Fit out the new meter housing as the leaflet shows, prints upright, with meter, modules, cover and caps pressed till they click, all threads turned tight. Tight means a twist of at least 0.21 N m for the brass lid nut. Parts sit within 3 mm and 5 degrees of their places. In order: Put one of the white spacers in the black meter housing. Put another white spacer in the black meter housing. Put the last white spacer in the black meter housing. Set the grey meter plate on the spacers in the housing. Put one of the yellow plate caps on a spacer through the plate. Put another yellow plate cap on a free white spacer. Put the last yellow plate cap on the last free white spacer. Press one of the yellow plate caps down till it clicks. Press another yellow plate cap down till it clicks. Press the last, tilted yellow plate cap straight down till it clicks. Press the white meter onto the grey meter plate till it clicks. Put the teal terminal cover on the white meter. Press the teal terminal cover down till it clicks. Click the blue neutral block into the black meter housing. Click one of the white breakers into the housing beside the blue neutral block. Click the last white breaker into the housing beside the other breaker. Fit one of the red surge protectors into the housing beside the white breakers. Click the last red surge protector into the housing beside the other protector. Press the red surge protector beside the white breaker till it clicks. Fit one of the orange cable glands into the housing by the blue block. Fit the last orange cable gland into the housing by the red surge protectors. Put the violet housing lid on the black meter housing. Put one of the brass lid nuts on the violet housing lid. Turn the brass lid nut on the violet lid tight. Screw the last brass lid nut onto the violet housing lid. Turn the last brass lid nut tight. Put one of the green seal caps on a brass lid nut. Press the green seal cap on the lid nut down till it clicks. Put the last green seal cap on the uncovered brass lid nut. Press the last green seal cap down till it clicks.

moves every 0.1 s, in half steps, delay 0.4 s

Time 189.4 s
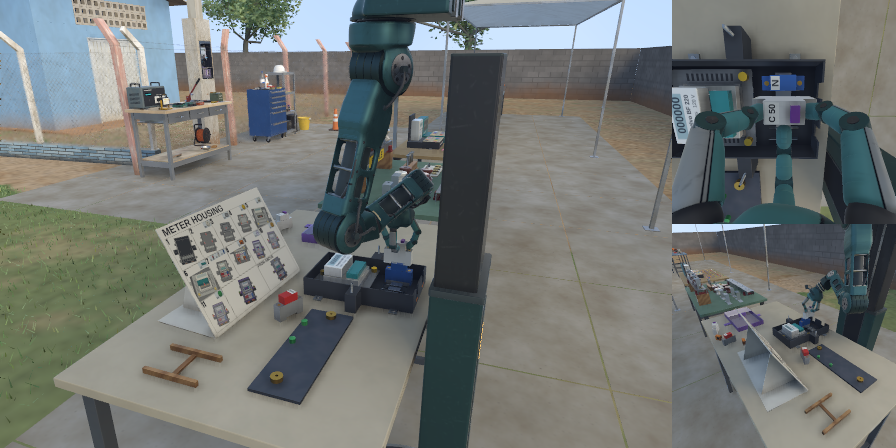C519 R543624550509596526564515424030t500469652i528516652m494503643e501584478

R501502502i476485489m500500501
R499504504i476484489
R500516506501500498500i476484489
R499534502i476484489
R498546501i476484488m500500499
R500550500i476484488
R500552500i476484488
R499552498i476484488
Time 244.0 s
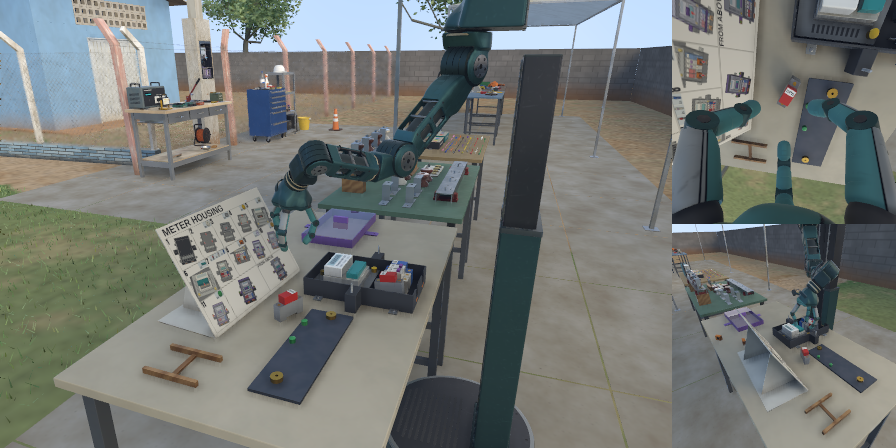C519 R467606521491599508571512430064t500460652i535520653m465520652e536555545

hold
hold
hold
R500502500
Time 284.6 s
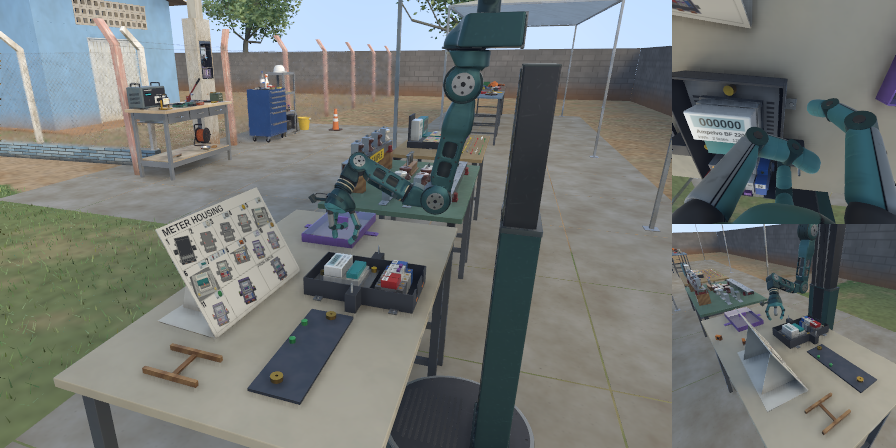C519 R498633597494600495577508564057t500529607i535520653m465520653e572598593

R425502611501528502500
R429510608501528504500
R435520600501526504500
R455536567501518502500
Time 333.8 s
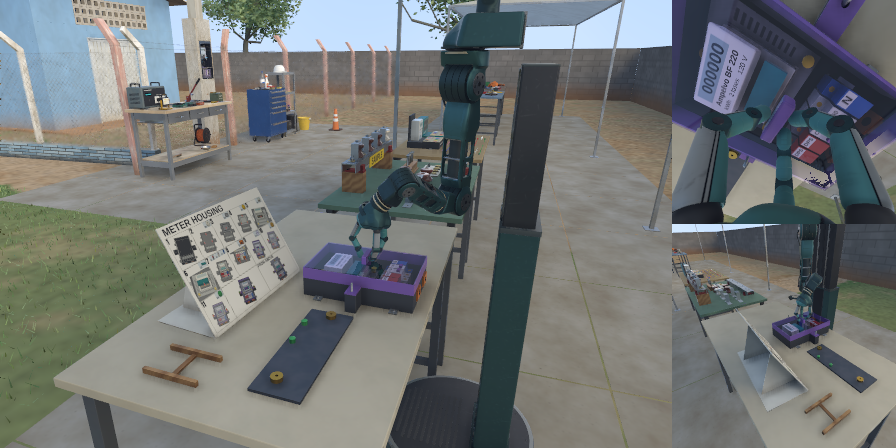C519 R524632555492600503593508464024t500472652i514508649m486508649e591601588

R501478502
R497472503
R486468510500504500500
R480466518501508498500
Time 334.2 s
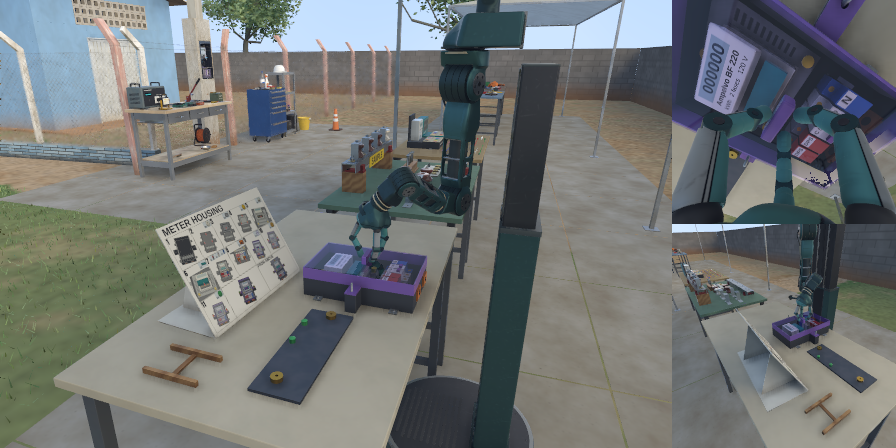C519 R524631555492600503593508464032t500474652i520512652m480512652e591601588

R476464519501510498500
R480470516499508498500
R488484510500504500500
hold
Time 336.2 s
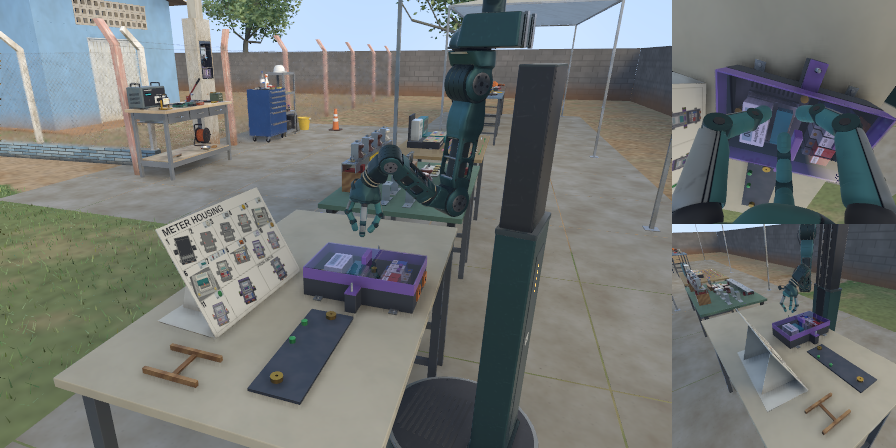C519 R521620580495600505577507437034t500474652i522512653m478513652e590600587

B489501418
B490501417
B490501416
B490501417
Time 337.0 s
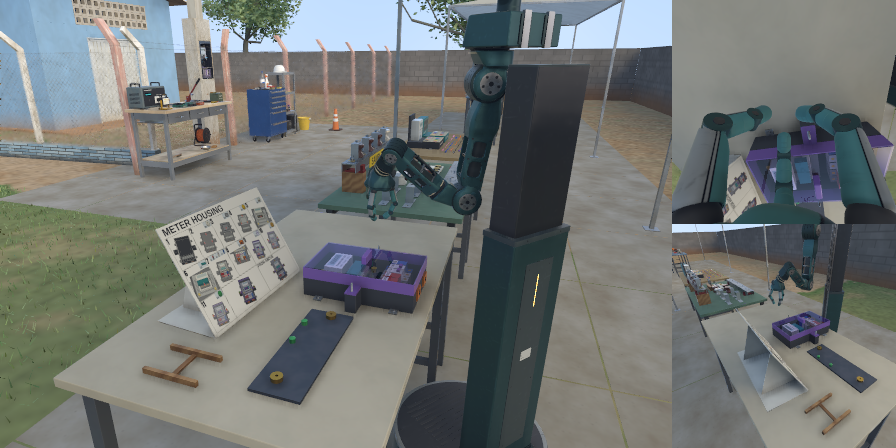C519 R539620616498600507539507408034t500474652i522512653m478513652e602600590

B491501429
B492501434
B492501439
B493501444
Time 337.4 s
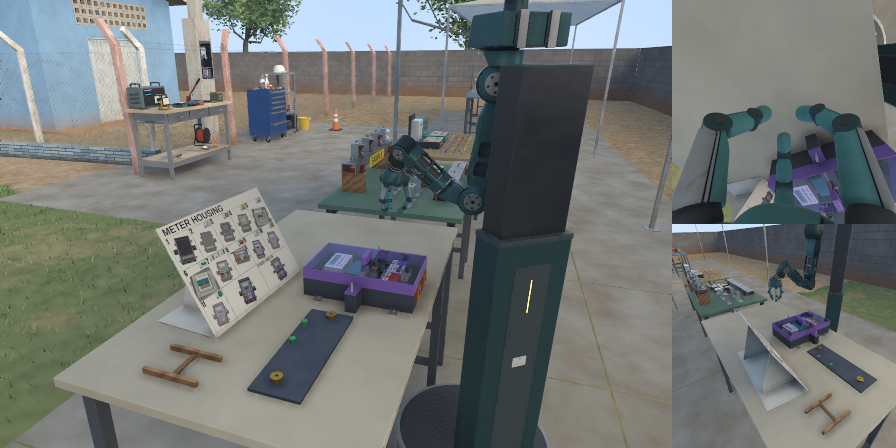C519 R553620629500600507515507401034t500474652i522512653m478513652e609600589

B494501451
R498500500 B495501457
B496501464
B497500471
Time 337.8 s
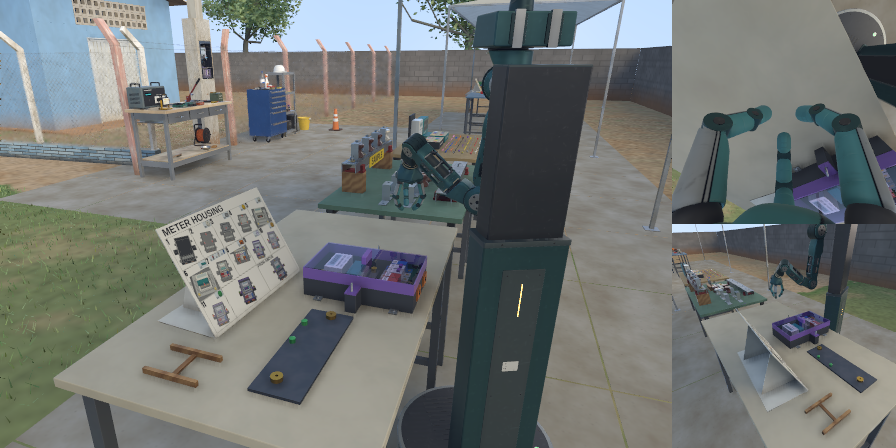C519 R567620638501600507496507400034t500474652i522512653m478513652e614600587

B497500479
R500500500500498500500 B498500486
R498498498
B495500500
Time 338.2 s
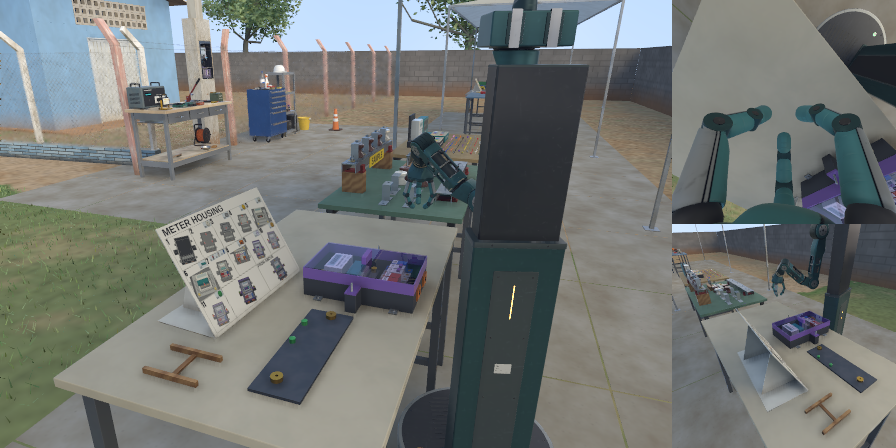C519 R577620641502600507483507402034t500474652i522512653m478513652e616600586

B485500505
R500500498 B473500509
B462500514
B452499517
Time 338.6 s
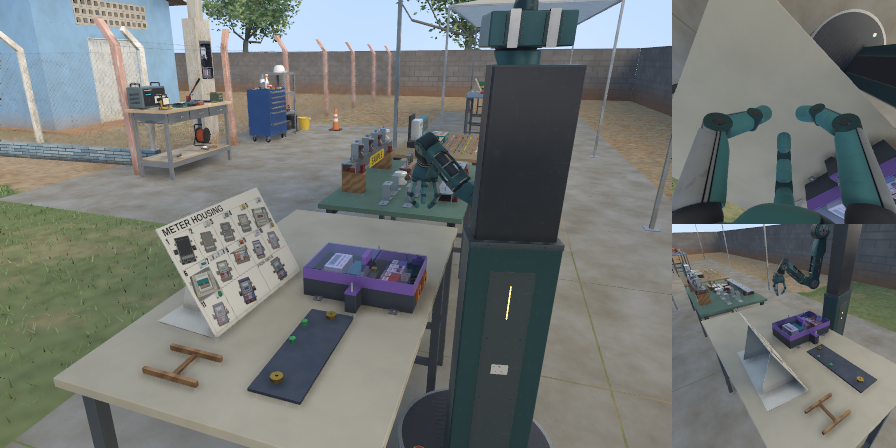C519 R579620642502600507481507402034t500474652i522512653m478513652e616600585

B444499520
B439499519
B436499519
B435499520
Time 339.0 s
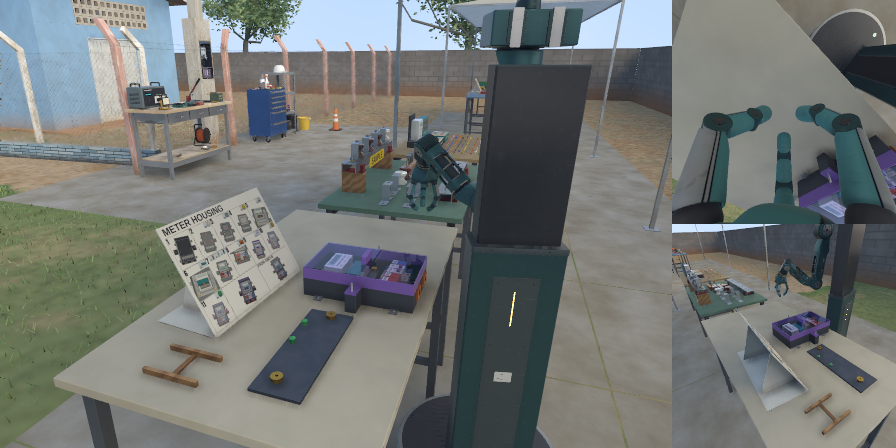C519 R576620629502600507483507402034t500474652i522512653m478513652e614600569

R500500500 B436499520
B440499519
B446499517
B454499514
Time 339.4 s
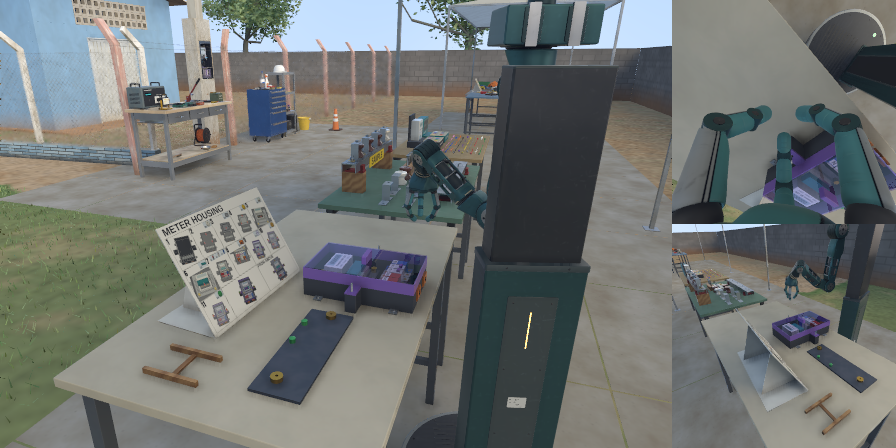C519 R569620599502600507489507401034t500474652i522512653m478513652e611600541

B463499511
B473500507
B485500503
B496500502
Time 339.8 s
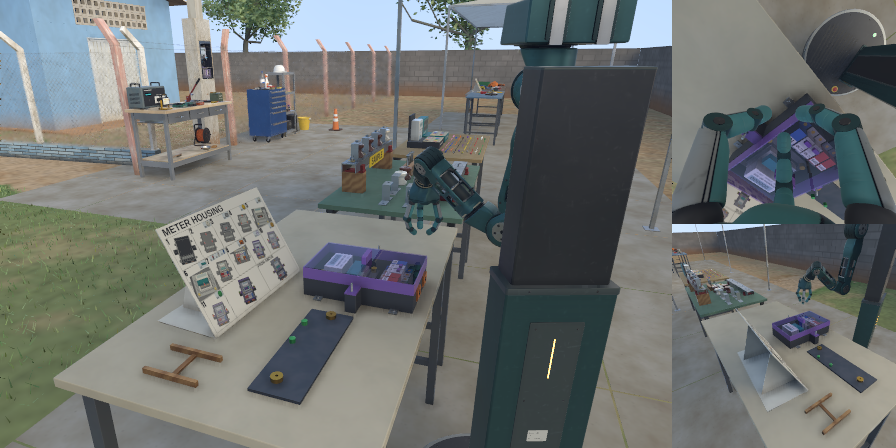C519 R564620570501600508494508400034t500474652i522512653m478513652e609600517

B502500506
B504500514
B504500524
B505500532
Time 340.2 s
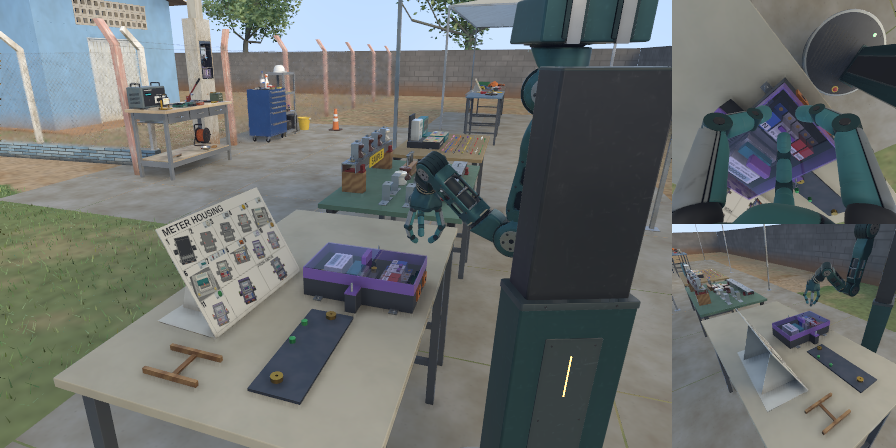C519 R563620559501600508496508400034t500474652i522512653m478513652e609600509

B507500540
B508500548
B509500555
B510500561
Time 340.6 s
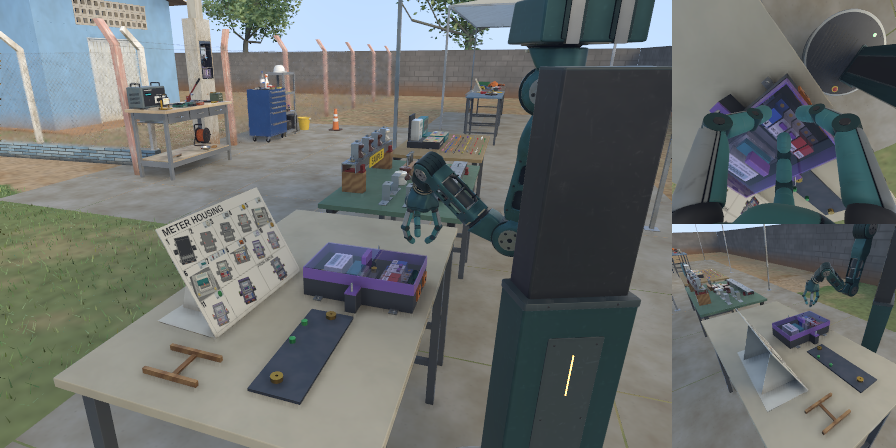C519 R559620559500600507502507400034t500474652i522512653m478513652e607600511

R498500499 B512500567
B513501572
B513501576
B513501578
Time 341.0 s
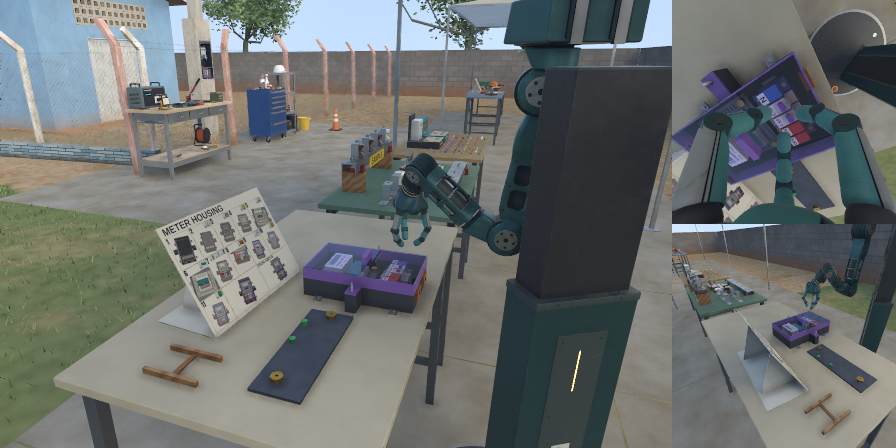C519 R548620553499600507517507402034t500474652i522512653m478513652e603600513

B513501580
B514501582
B514501582
B514501582
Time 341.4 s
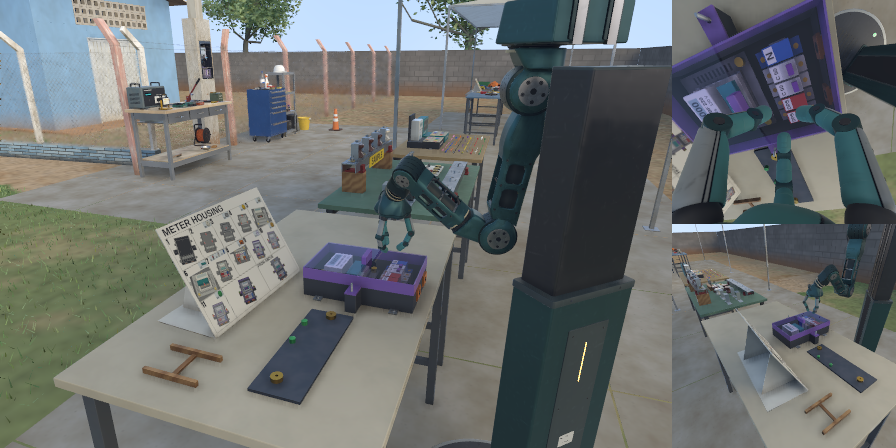C519 R534620542498600507538507408034t500474652i522512653m478513652e596600515

B514501580
B514501578
B513501575
B512501570
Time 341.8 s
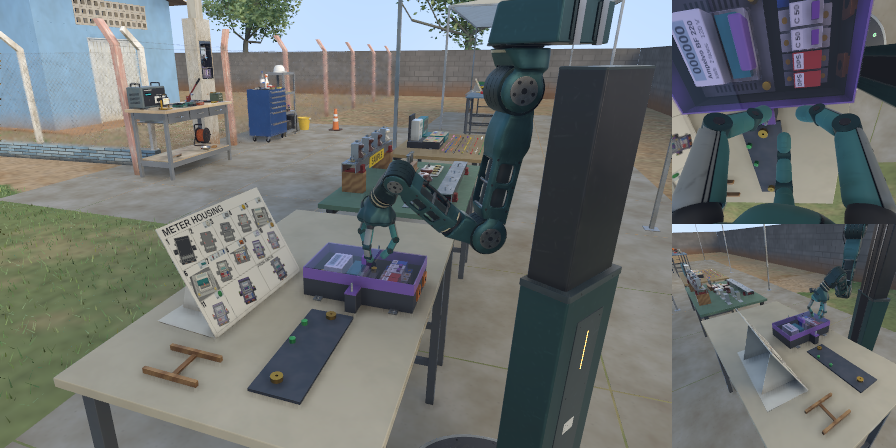C519 R522620526496600506559507420034t500474652i522512653m478513652e588600515

B511501564
B510501559
B509501553
B507501545
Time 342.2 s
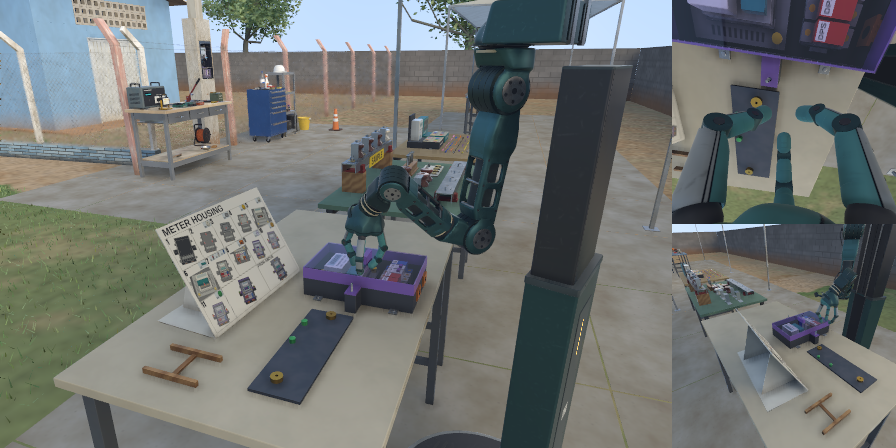C519 R514620509495600505576507436034t500474652i522512653m478513652e582600514

R501500502 B506500538
B505500530
B504500522
B502500514
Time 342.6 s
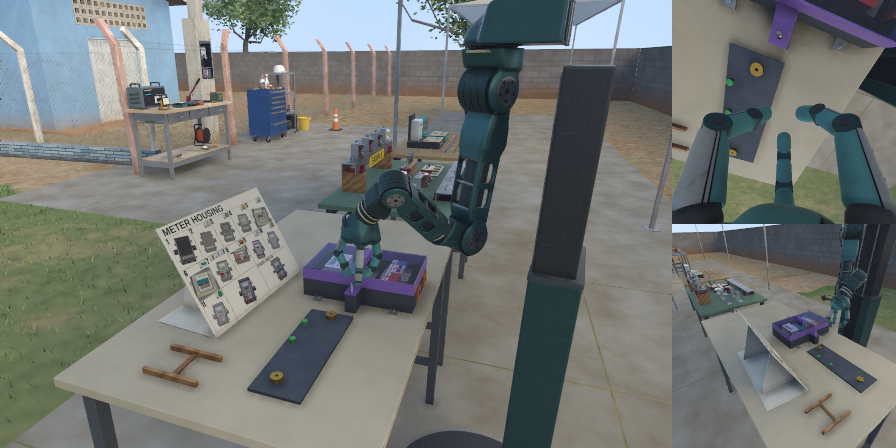C519 R511620495494600504586507450034t500474652i522512653m478513652e577600512

hold
R501500502
hold
hold
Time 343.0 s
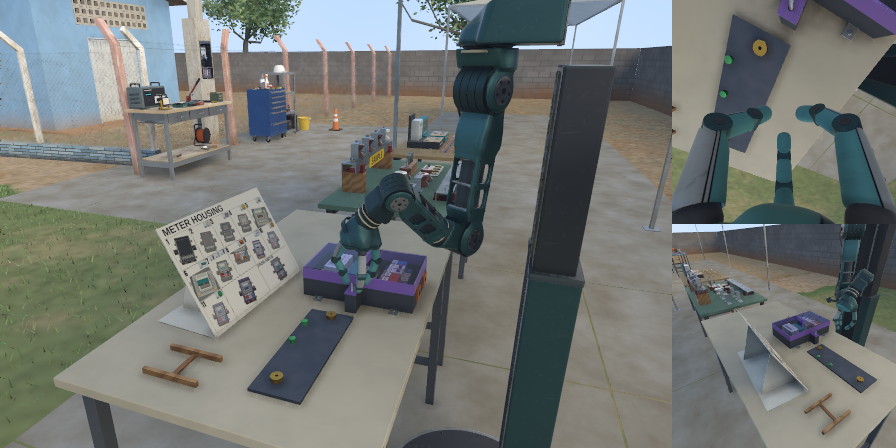C519 R511620489494600504590507457034t500474652i522512653m478513652e575600511

hold
R491514511499504498500
R483532526499510498500
R471554544497518497500
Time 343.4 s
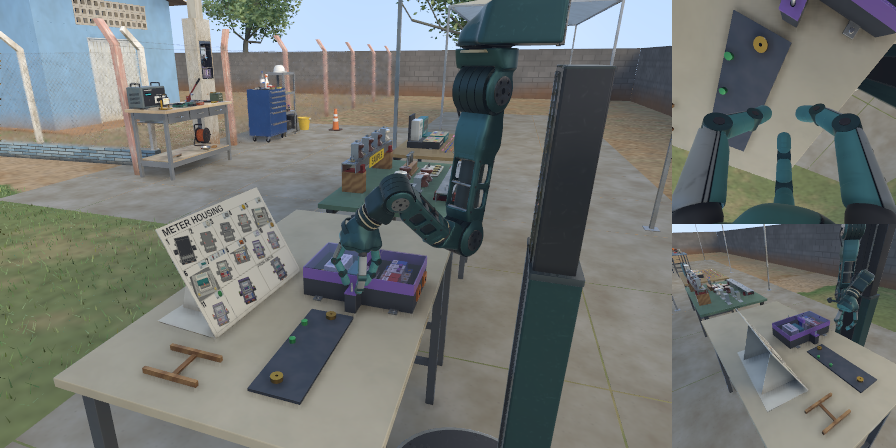C519 R511620488494600504590507458034t500474652i522512653m478513652e576600511

R463570557497522497500
R455582566497526497500
R453586568497528497500
R462570555497522497500
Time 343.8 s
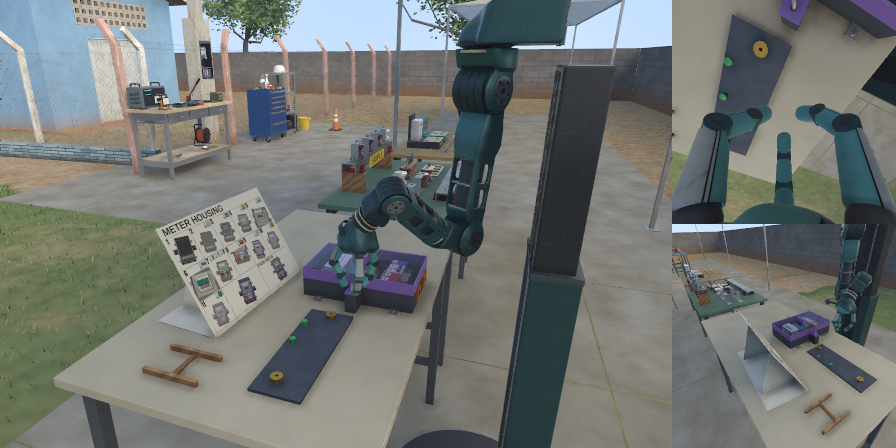C519 R508625492495600503588506453034t500474652i522512653m478513652e576600512

R473546537498514499500
R485524521498508501500
R493514512500506500500
R497508505
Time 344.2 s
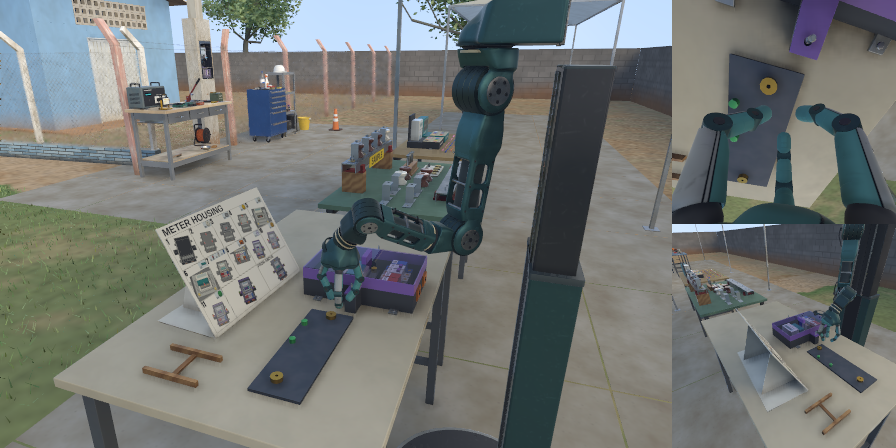C519 R499643506500600501578501437034t500474652i522512653m478513652e574600513

hold
R498500501
hold
hold
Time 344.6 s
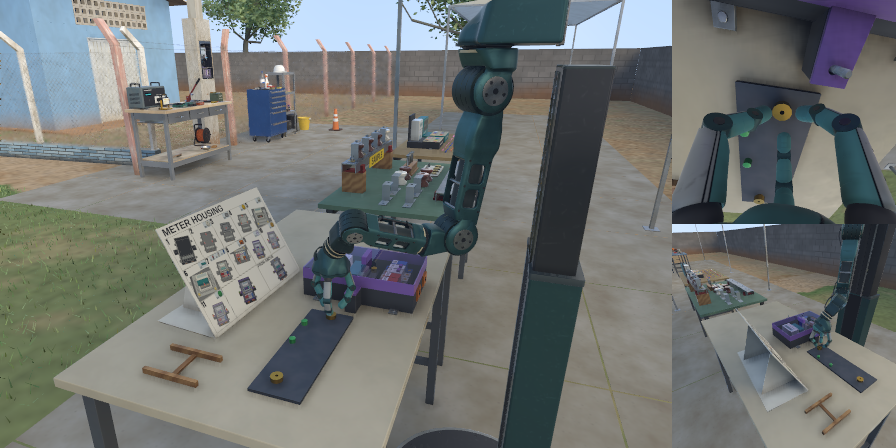C519 R496648510501600500574499432034t500474652i522512653m478513653e572600513

hold
R500504500
R500510500
R500516500
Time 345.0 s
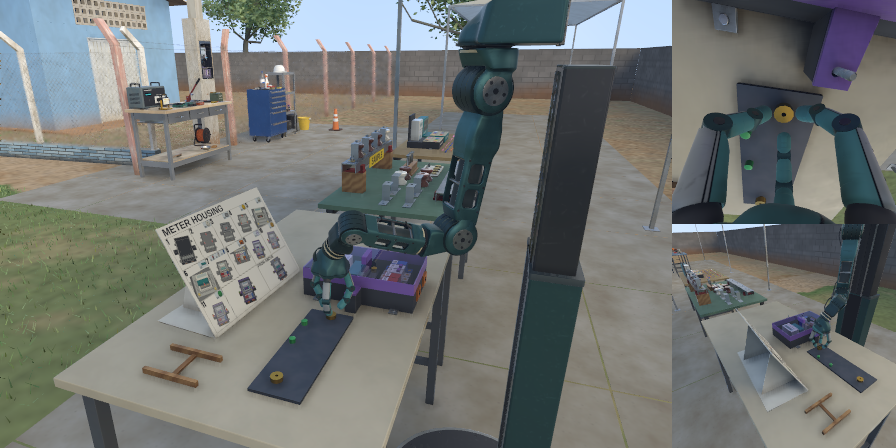C519 R496648510500600500574500432034t500474652i522512653m478513652e572600513

R500518500499500502500
R500520500
R502520499500500500500
R500514500
hold
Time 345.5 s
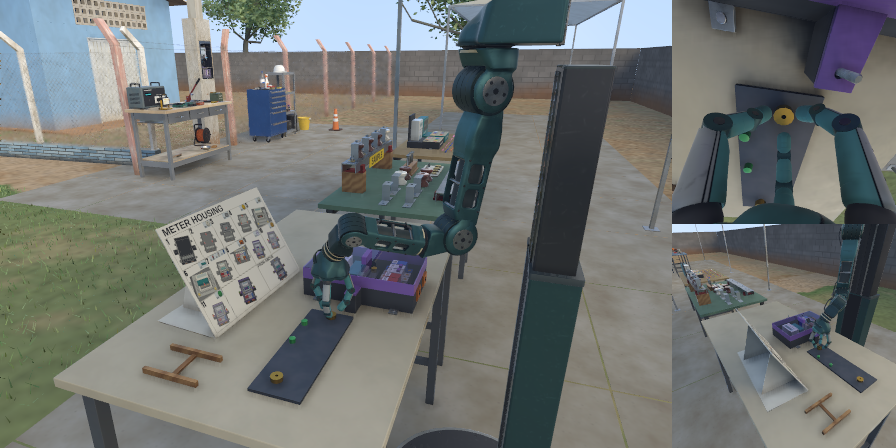C519 R496650510500600500574500432034t500474652i522512653m478513653e573600513

hold
R500500500
hold
hold
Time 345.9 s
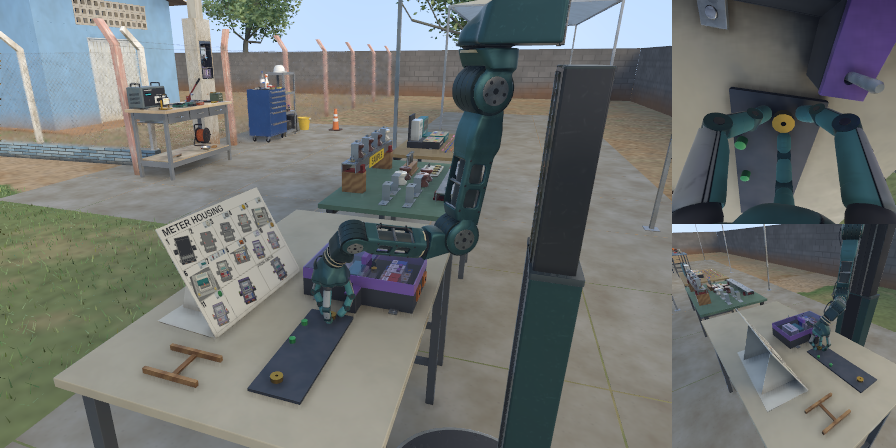C519 R496654510500600500574500433034t500474652i522512653m478513652e573600513

Rt500506500i495497500m505497500
Rt500511500i491495500m509495500
Rt500503499i495497498m505497498
Rt500509496i487493494m513493494
Rt500516491i479488486m521488486
Rt500521489i475485483m525485483
R500490500t500519490
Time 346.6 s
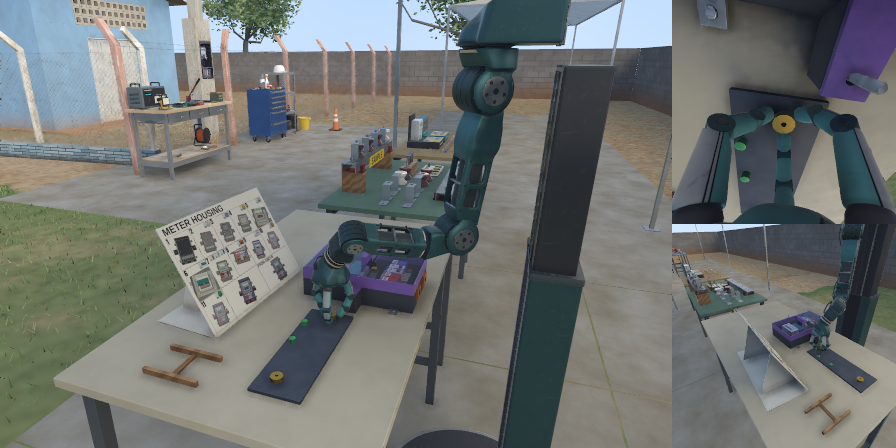C519 R496654510500600500574500433024t500480653i518510653m482510653e573600513

R500472500m524486485
R503448503
R512422511500498500500
R529418527500494500500
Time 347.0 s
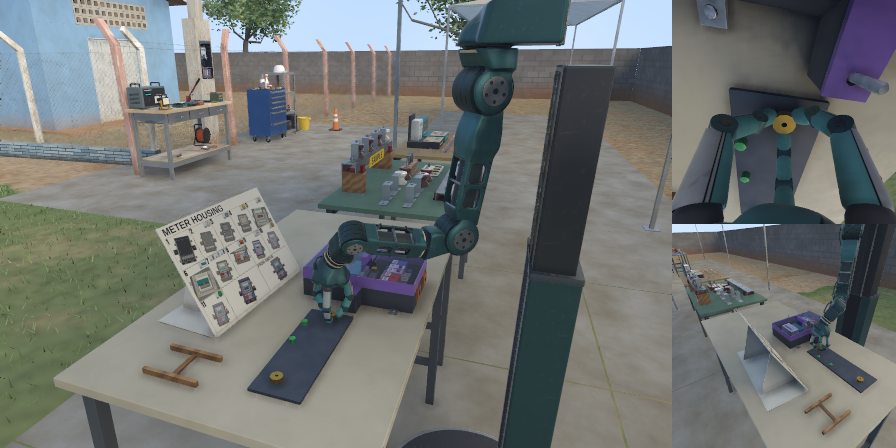C519 R496654510500600500574500433021t500482651i516510652m484509651e573600513

R551432545500488500500
R557456552499486498500
R548480542501490498500
R531496528502494499500
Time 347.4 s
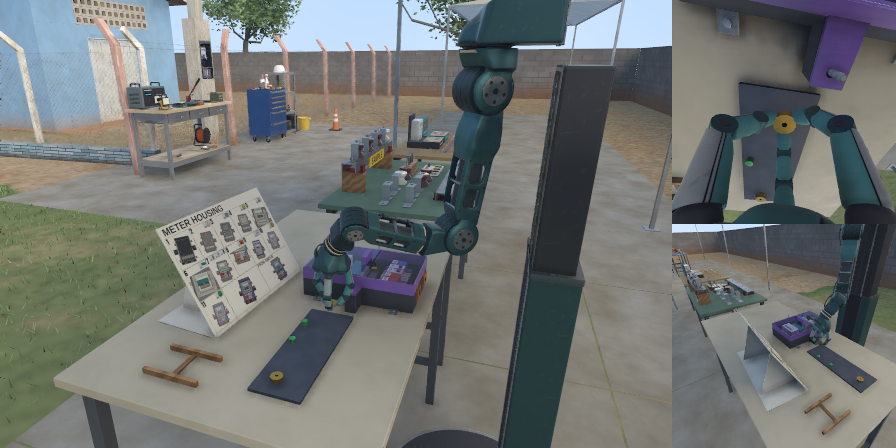C519 R497641512499600500575500433020t500482651i517510652m484509651e575600514

R515502516500496500500
R507502508
R503500503
R502500501502498499500
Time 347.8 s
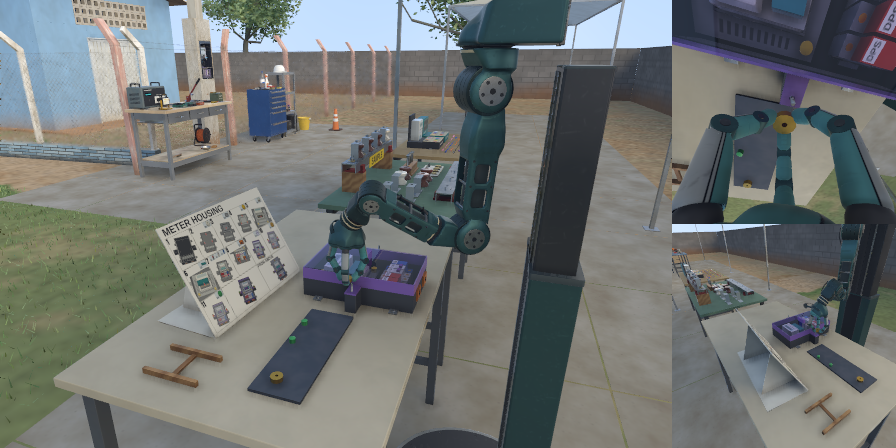C519 R508633522500600500580500440020t500482651i517510652m484509651e584601516

hold
R501500502500500500500
hold
hold
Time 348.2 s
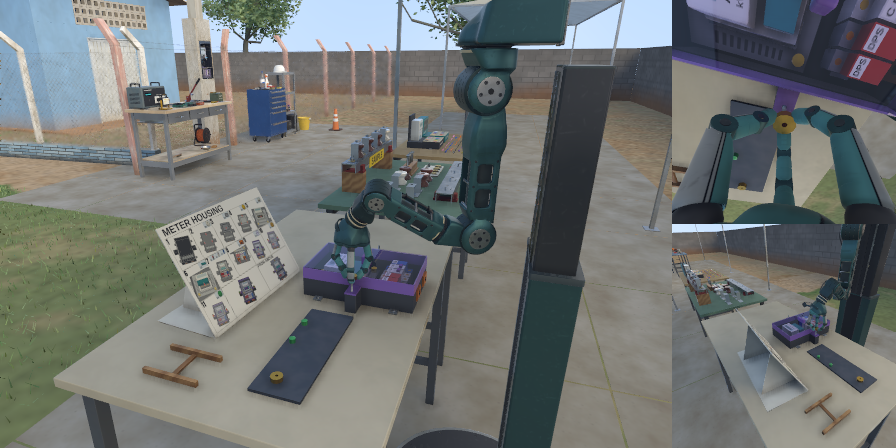C519 R510633523500600500581500441020t500482651i517510652m484509651e585601516

hold
hold
R498502501
R498506501
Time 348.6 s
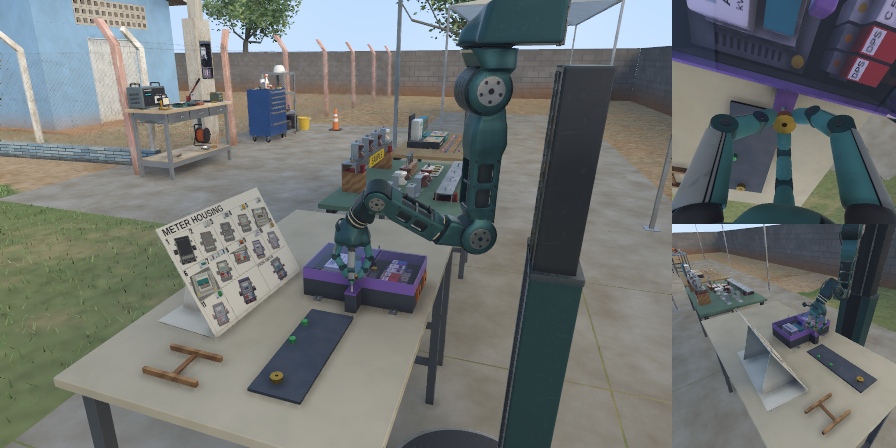C519 R510633524500600500581500441020t500482651i517510652m484509651e585601516

R498510501
R500510500
R502510499
R502512499
R500512500
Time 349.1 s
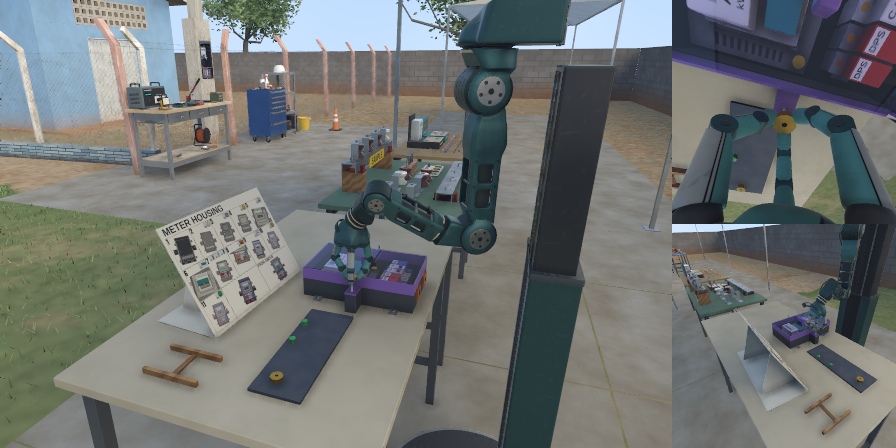C519 R510634524500600500581500441020t500482651i517510652m484509651e586601516

R501512502i475484483m523487485
R501512502
R501512502
R501512502
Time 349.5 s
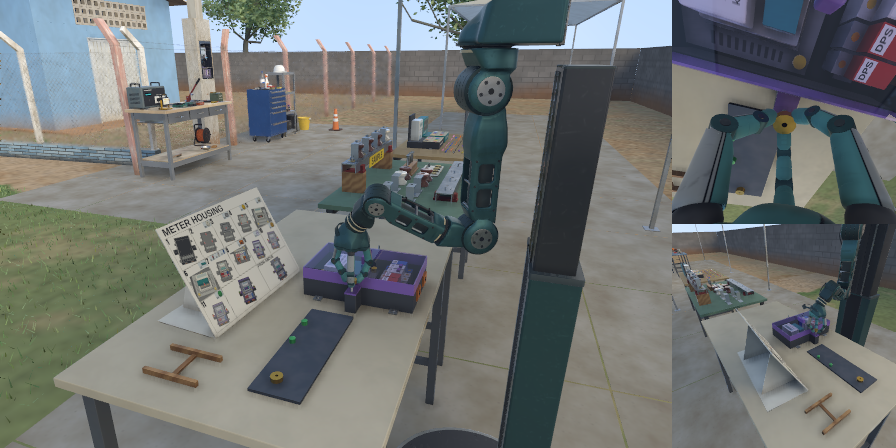C519 R510637523500600500581500441020t500482651i517510652m484509651e587601516

R501510502
R500506500500502500500
R501504502500520500500
R501500502500544500500i475484483
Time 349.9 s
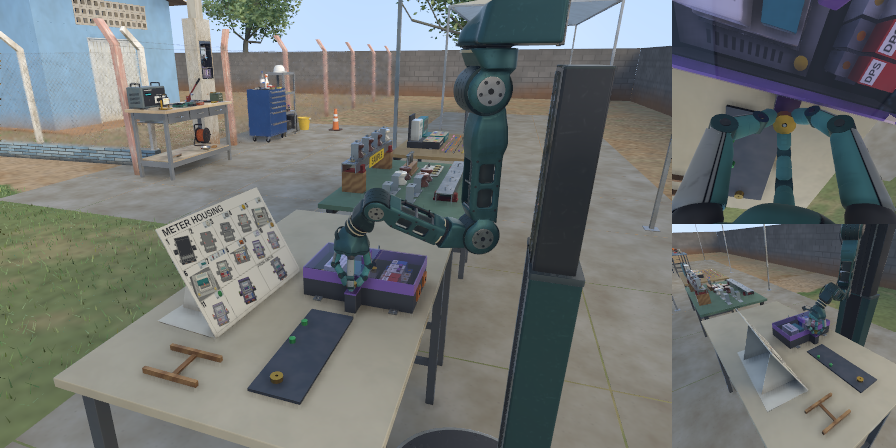C519 R510639524500600500581500441020t500482651i516509652m484509651e587601516

R501500502500556500500i475484483
R501500502500560500500i475484483
R501500502500548500500i475484484
R501500502500530500500i475484483
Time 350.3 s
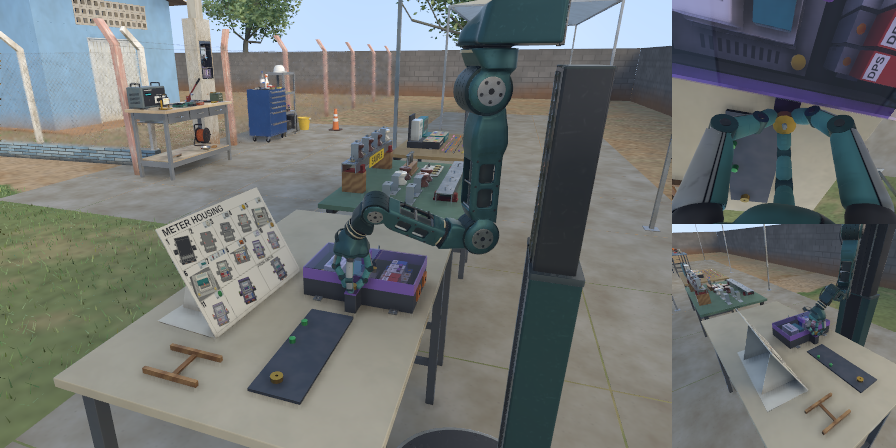C519 R510640523500600500571500429020t500482651i516509651m484509651e586601516

R501500502500514500500i475484483
Ri475484483
Ri475484483
Ri475484483
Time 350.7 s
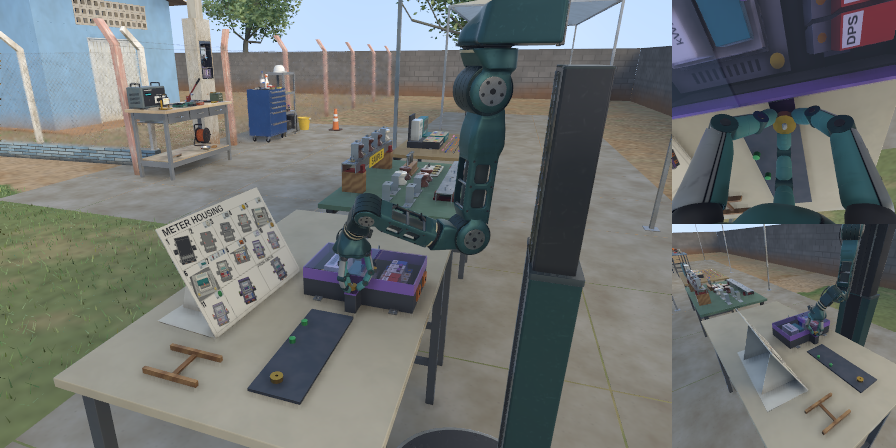C519 R510640523499600500542500409020t500482651i516509652m484509651e581601515

Rt500514493i480487487m519490489
Rt500506498i492495496m508496497
Rt500499500i500500501m499500500
Rt500499500i501501500
Rt500498500i501501500m499501500
Rt500498499i502501499m499501499
Rt500495500i504502500m496502500
Ri505503500m495503500
Rt500496501
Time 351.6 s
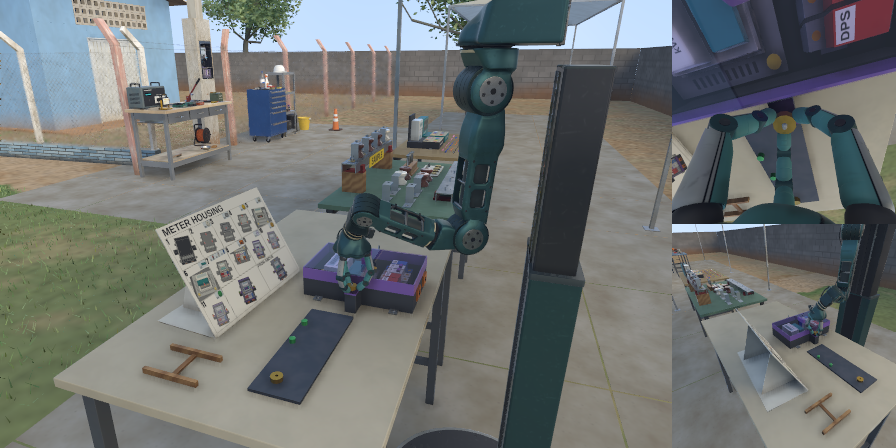C519 R510640524500600500541500409025t500480651i518511652m482510652e580601515

Rt500497501
R500500500502498499500
R498500499507484496500
R494500500512470492500
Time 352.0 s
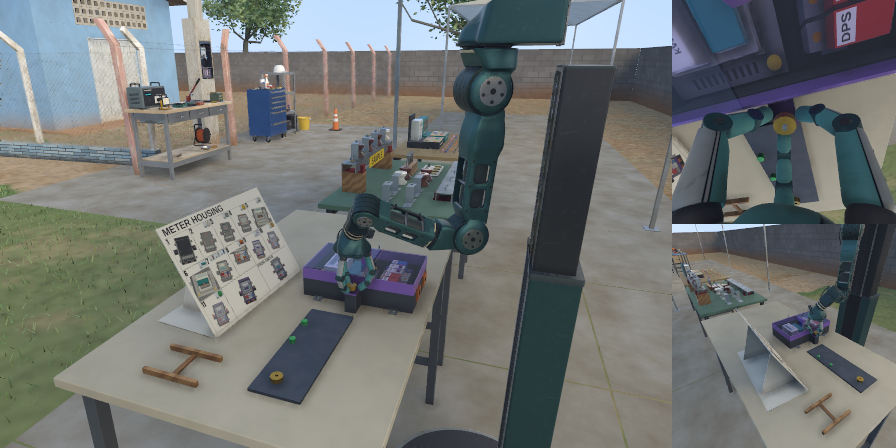C519 R510640524500600500541500409035t500475651i523513652m478513652e580601515

R487498506514466492500
R481498506513470494500
R477500478507482496500
R476500449
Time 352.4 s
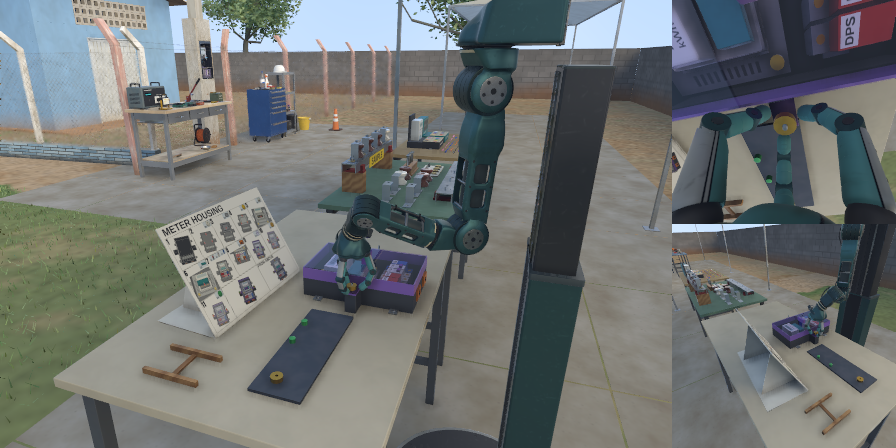C519 R509641524502600505551503414038t500473652i524514652m477514652e580601515

R501500448i495497499
R533500465499500502500i492495498
R547502509
R533500549i499499500
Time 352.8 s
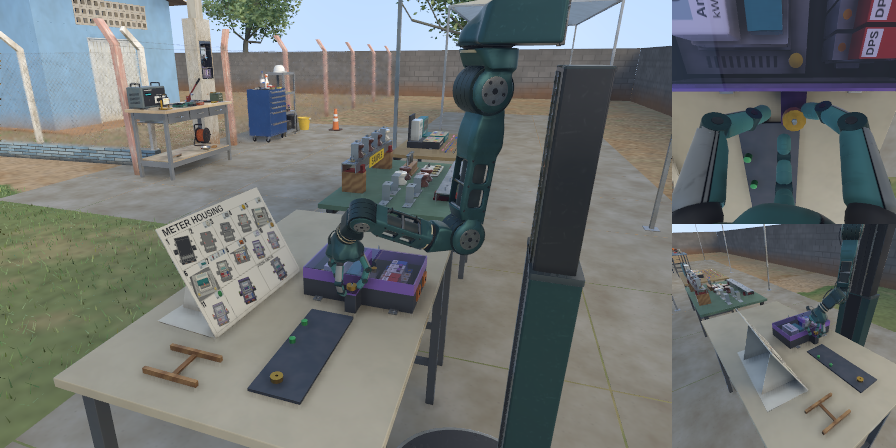C519 R506640520505599512563506423043t500473652i530517654m477514652e576600514

R505500559
R474502539
R458500492i501500500
R466500449
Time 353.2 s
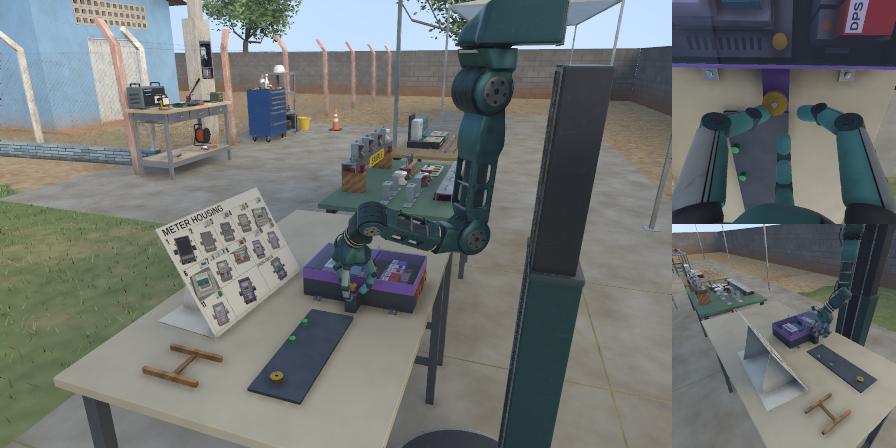C519 R511640520503599511564507423040t500469653i523513652m476514652e583601516

R498500442
R531500464i493496498
R547500511
R536498552i499499500
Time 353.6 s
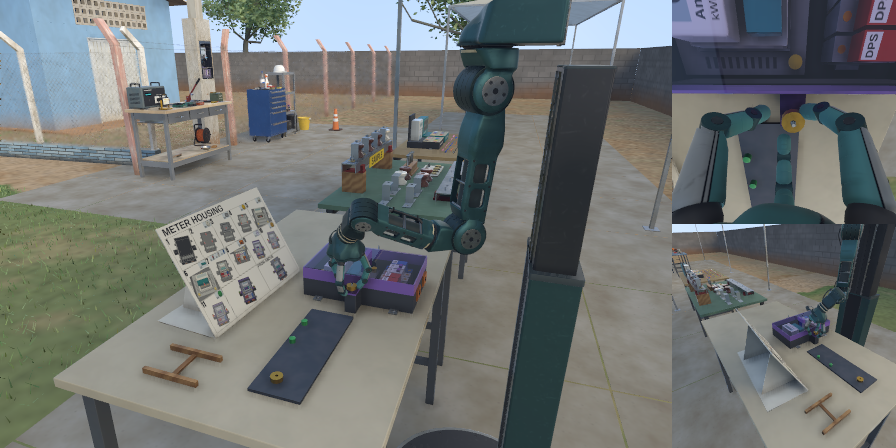C519 R506641520505599511563506423043t500473652i530517654m476514652e576601514

R505500559
R473502537
R455500490
R464500450
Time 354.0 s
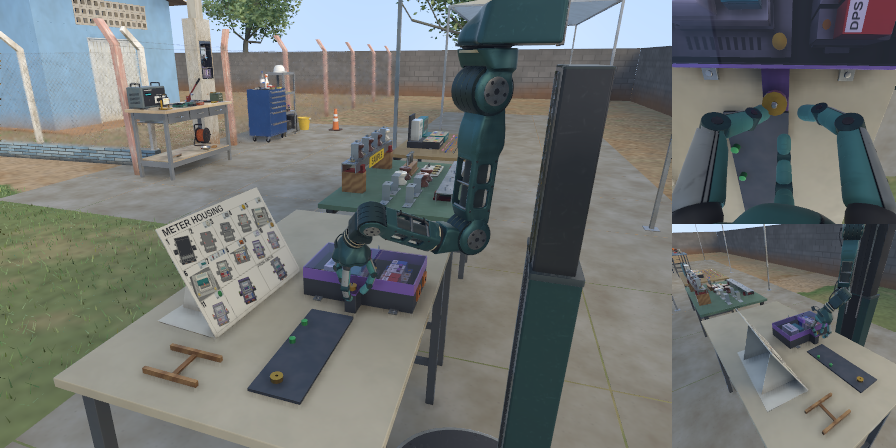C519 R511640520503599511564507423041t500468654i523513652m476514652e583601516

R498500444
R533500465i492495498
R547500511i496498499
R536498550
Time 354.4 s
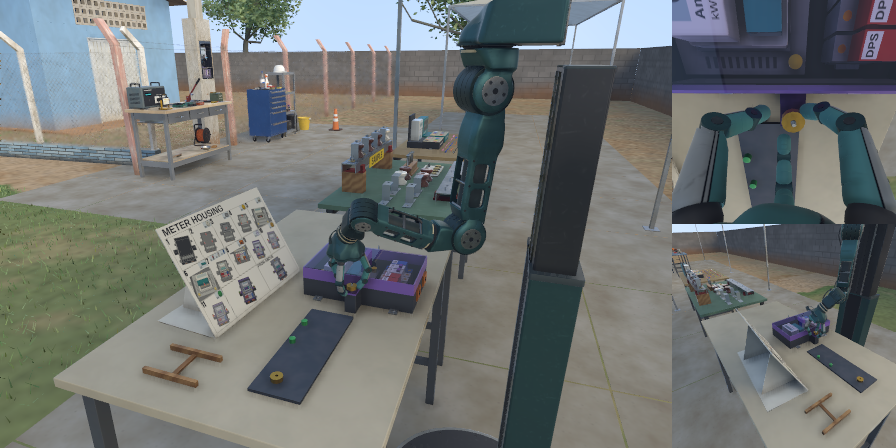C519 R506641520505599511563506423043t500473652i530517654m476514652e576601514

R505500559
R473502537t500505499
R457500490
R466500449
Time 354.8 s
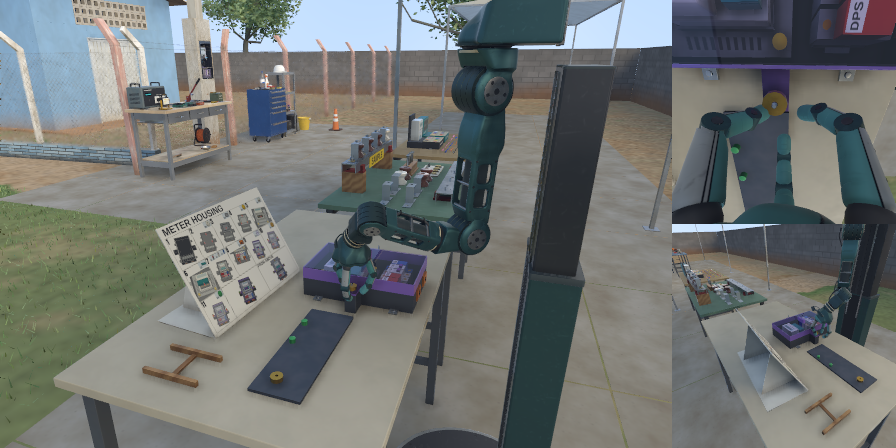C519 R511640520503599511564507423041t500468654i523513652m476514652e583601516

R498500444i498499499
R531500464i493496498
R545500512
R536498552i499499500
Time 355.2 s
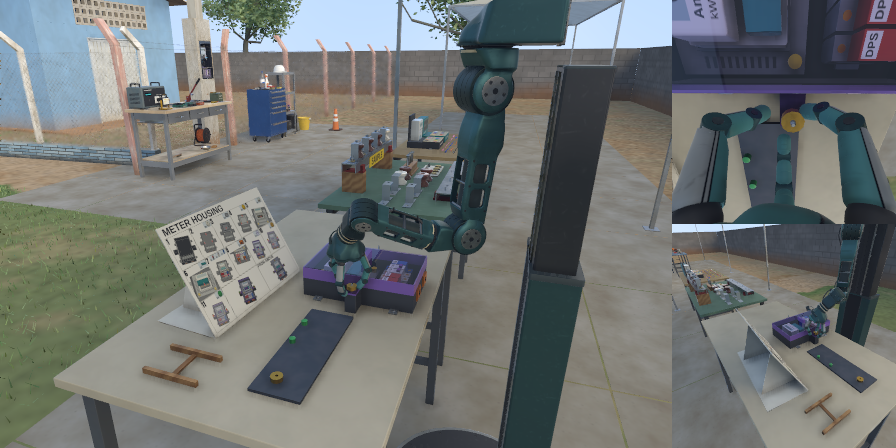C519 R506641520505599511563506423042t500473653i530517654m476514652e576601514

R505500559
R473502537
R455500490
R466500449
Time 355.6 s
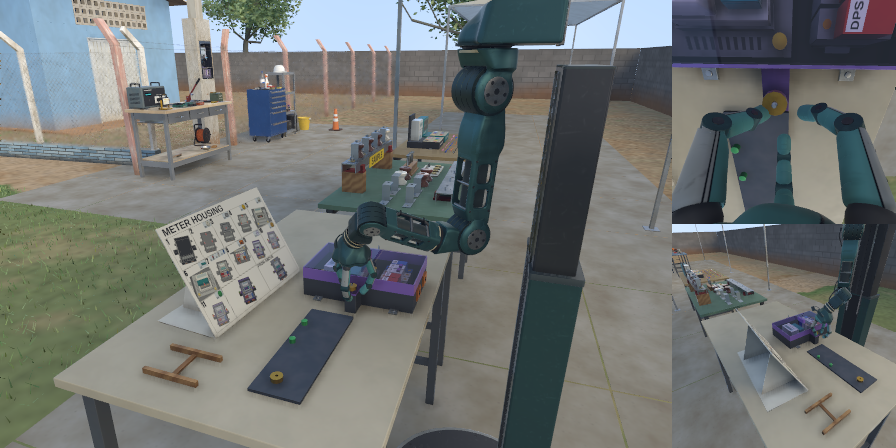C519 R511640520503599511564507423040t500469654i523513652m476514652e583601516

R498500444
R532500466i493496498
R547500511
R536498550
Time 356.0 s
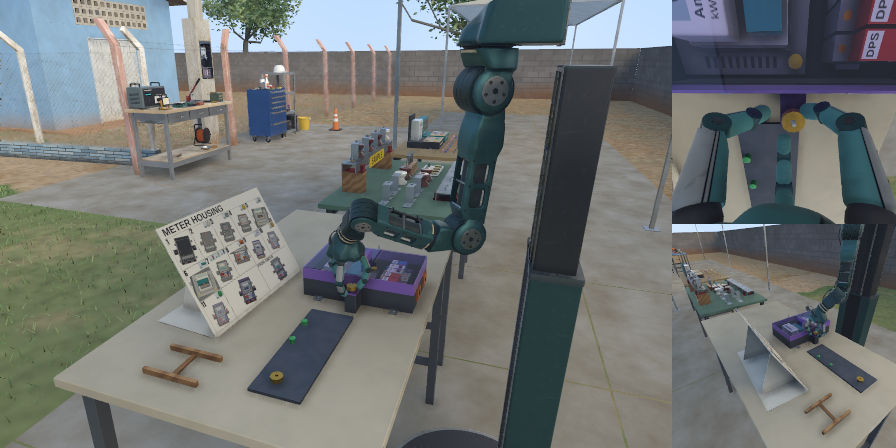C519 R506641520505599511563506423043t500473653i530517654m476514652e576601514

R505500559
R473502537
R457500490
R466500449
